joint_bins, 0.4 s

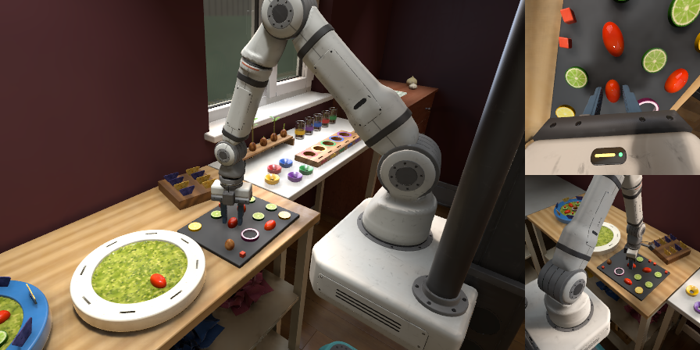R joints -12 41 121 0 18 72, 489 94 827, -1 0 -100, -87 -50 1, 36. Torso joints 545. Base. Camera -101 689 1406, 56 -69 -45, -77 -64 3

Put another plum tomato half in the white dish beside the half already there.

128 128 128 128 128 128 61 128 128 128 128
